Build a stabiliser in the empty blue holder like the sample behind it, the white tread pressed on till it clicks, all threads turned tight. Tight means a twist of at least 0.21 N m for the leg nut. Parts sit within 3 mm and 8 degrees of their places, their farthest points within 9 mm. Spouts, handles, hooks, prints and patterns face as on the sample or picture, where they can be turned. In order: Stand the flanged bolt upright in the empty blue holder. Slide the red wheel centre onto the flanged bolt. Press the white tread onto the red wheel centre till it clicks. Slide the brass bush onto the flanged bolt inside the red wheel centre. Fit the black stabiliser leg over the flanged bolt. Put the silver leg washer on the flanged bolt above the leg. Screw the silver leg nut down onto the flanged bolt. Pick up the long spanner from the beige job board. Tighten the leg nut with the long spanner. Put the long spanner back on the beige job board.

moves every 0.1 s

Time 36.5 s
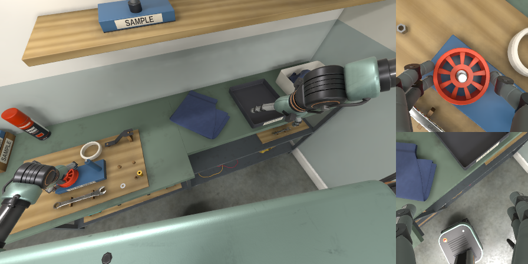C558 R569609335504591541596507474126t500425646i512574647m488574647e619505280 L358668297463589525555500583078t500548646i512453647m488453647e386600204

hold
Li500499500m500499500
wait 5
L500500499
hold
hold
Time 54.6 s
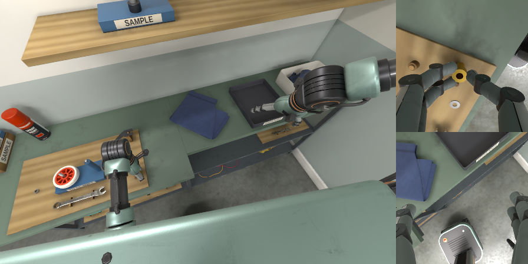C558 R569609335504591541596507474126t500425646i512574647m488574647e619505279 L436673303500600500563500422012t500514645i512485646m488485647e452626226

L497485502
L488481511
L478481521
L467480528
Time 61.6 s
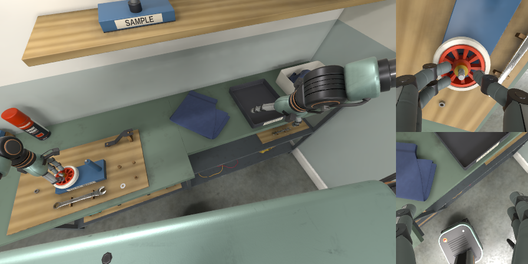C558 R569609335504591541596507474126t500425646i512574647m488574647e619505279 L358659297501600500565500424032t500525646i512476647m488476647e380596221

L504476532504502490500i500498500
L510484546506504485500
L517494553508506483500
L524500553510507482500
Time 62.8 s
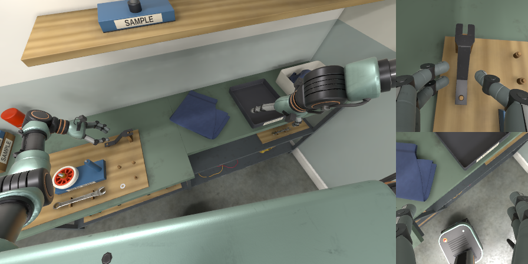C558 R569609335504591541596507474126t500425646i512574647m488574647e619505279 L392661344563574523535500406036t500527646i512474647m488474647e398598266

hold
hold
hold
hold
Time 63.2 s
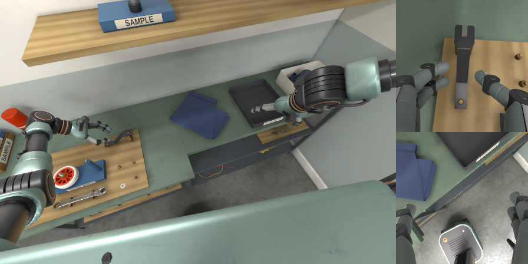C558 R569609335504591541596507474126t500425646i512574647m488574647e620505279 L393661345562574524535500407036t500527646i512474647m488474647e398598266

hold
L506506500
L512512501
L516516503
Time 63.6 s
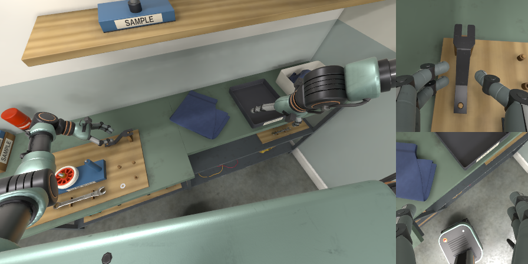C558 R569609335504591541596507474126t500425646i512574647m488574647e620505279 L394663345562574524536500407036t500527646i512474647m488474647e400599266

L516516504
L514514504
L509510502
L505504500
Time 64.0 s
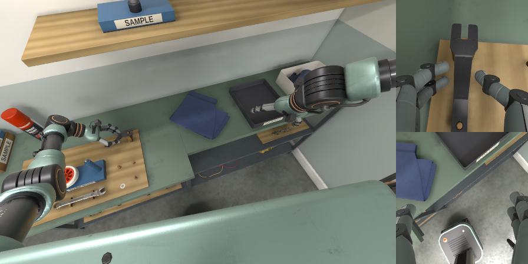C558 R569609335504591541596507474126t500425646i512574647m488574647e619505279 L400670347563574524535500407036t500527646i512474647m488474647e403599269

hold
hold
L500498499
hold
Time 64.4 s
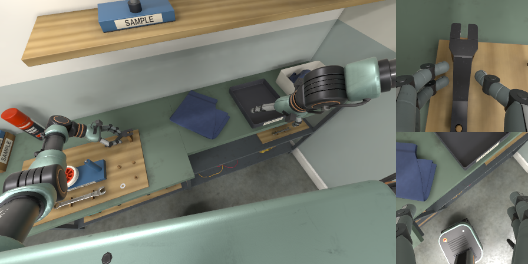C558 R569609335504591541596507474126t500425646i512574647m488574647e620505279 L401671347562574524536500407036t500527646i512474647m488474647e403599270

hold
Lt500495500i500504500m500505500
Lt500494500i500505500
Lt500494500i500505500m500506500
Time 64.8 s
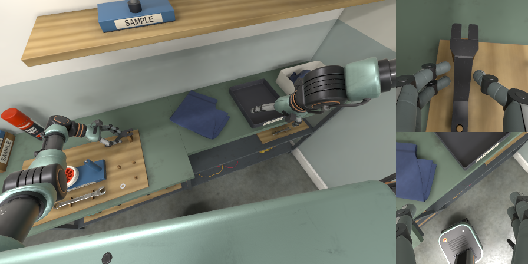C558 R569609335504591541596507474126t500425646i512574647m488574647e619505279 L401671347562574524536500407031t500524646i512476647m488476647e403599270

Lt500494500i500505500m500506500
Lt500494500i500505500m500506500
Lt500499500i500505500m500506500
Lt500496498i500502499m500503498
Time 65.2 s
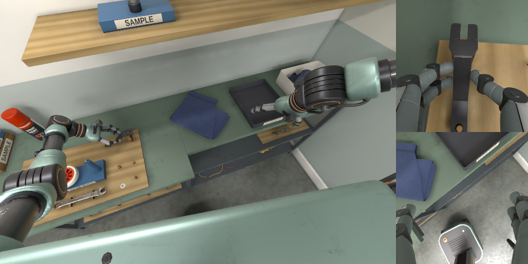C558 R569609335504591541596507474126t500425646i512574647m488574647e619505279 L401671347562574524536500407021t500520646i512481647m488481648e403599270

Lt500490496i500506498m500507497
Lt500483493i500510496m500511496
Lt500482493i500512496m500513496
Lm500513495
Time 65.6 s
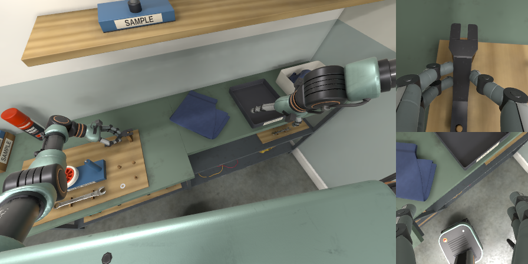C558 R569609335504591541596507474126t500425646i512574647m488574647e620505279 L401671347562574524536500407019t500518645i512482647m488482647e403599270

hold
hold
L500492499
L499485498
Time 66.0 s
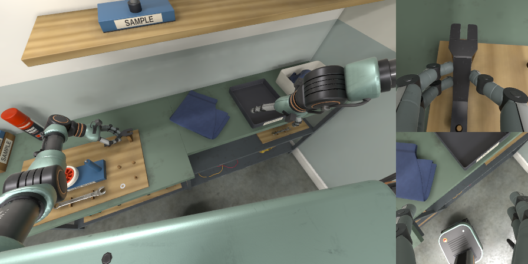C558 R569609335504591541596507474126t500425646i512574647m488574647e620505279 L401669347562574524536500407019t500518645i512482647m488482647e403599269

L490480494
L479478488
L467476480
L460477472
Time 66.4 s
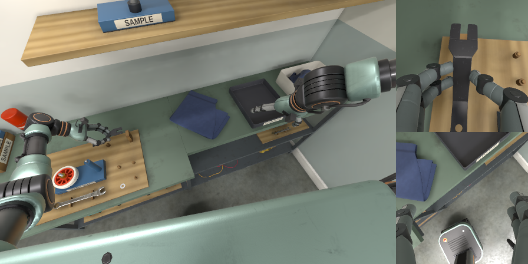C558 R569609335504591541596507474126t500425646i512574647m488574647e619505279 L392661343562575524536500407019t500518645i512482647m488482647e398600263

L460477463
L464477457
L471480451
L477482447
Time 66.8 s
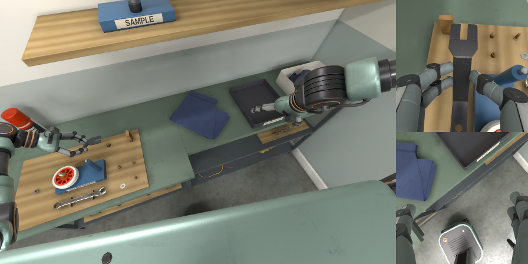C558 R569609335504591541596507474126t500425646i512574647m488574647e620505279 L376652322562575524536500407019t500518645i512482647m488482647e387599246

L485485446
L493489451
L499496463
L502502475
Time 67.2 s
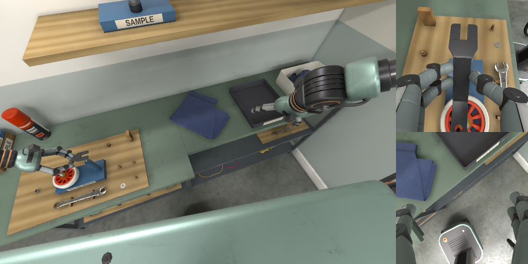C558 R569609335504591541596507474126t500425646i512574647m488574647e620505280 L373649305562575524536500407019t500518645i512482647m488482647e377593224

L502502488
L501500496
hold
hold
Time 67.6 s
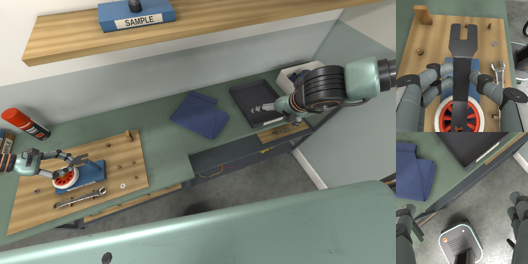C558 R569609335504591541596507474126t500425646i512574647m488574647e619505279 L373649303562574524536500407019t500518645i512482647m488482647e376591220

hold
hold
L501499498
hold
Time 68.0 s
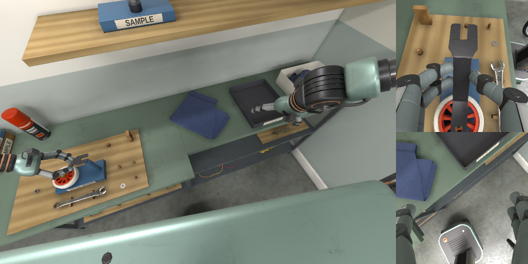C558 R569609335504591541596507474126t500425646i512574647m488574647e620505280 L373649303562574524536500407019t500518645i512482647m488482647e376591221

hold
hold
L501502499
L501505499
L501506499
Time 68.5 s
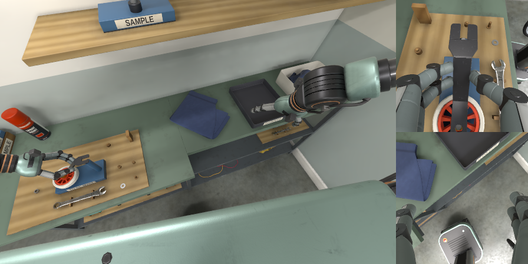C558 R569609335504591541596507474126t500425646i512574647m488574647e619505279 L374651303562574524536500407019t500518645i512482647m488482647e377592221

L500506499
L500507499
L501507499t500484494i500513495
L501507499
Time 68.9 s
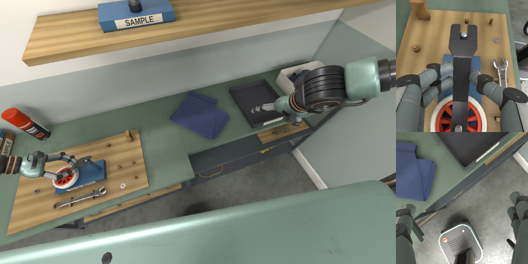C558 R569609335504591541596507474126t500425646i512574647m488574647e619505279 L374655303562574524536500407019t500518645i512482646m488482646e378594222

L501506499
L501504499
hold
hold
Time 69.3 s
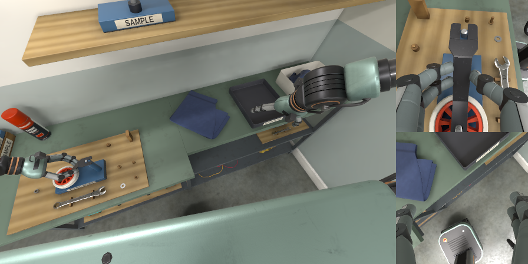C558 R569609335504591541596507474126t500425646i512574647m488574647e619505280 L373656303562574524536500407019t500518645i512482646m488482646e379595223

hold
Lt500484494i500512496m500512496
Lt500494499i500503500m500503500
Lt500516506i500486504m500486504
Lt500540505i500462504m500461504
Lt500546502i500454502m500454502
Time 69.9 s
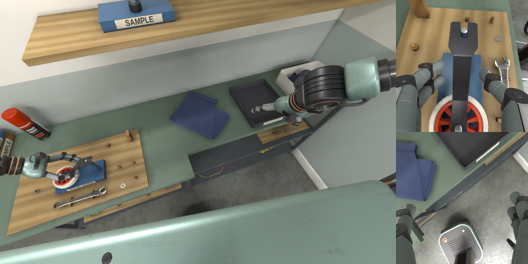C558 R569609335504591541596507474126t500425646i512574647m488574647e619505280 L374657303562574524536500407068t500543652i512459652m488458652e379595223

Lt500537496i500464498m500461497
Lt500522495i500476495m500476495
Lt500512496
Lt500508497m500495498
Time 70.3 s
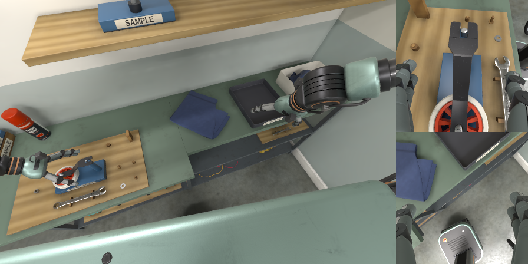C558 R569609335504591541596507474126t500425646i512574647m488574647e619505279 L374657303562574524536500407126t500573647i512428647m488427647e379595223

L500498499t500499498i500501499m500503499
L497496498t500489499i500511499m500512499
L494492497
L493489496t500489499i500510499m500510499
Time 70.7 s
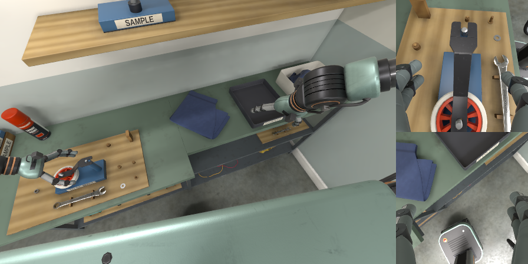C558 R569609335504591541596507474126t500425646i512574647m488574647e619505279 L372654302562574524536500407109t500564646i512438647m488438647e378594223

L494488495t500492500i500511500m500511500
L498486495499500500500t500494500i500512500m500512500
L504485495497501501500t500495500i500512500m500512500
L511482495495501502500t500494500i500512498m500512497
